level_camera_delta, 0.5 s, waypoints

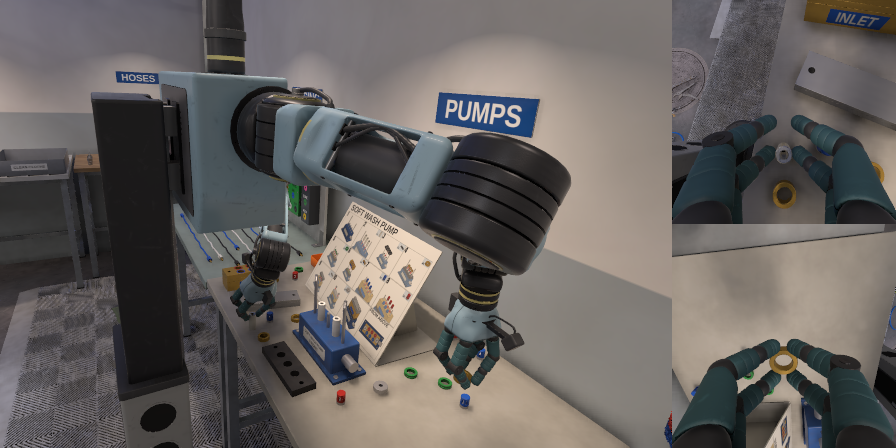R 237 447 571, 0 100 0, -91 0 -41, 6, tips 19 -11 130, 19 11 131, -19 10 131, -19 -11 130. L -191 558 925, -32 86 39, 78 0 63, 13, tips 19 14 131, 19 -15 131, -19 -16 131, -19 16 131. Base. Camera 1410, 2 32 95, 100 -5 0

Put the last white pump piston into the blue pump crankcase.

R500500500500500500498t500500500i500499500m500499500r500501500 L500485500500500500495t500500500i500501500m500502500r500498500 B500500500
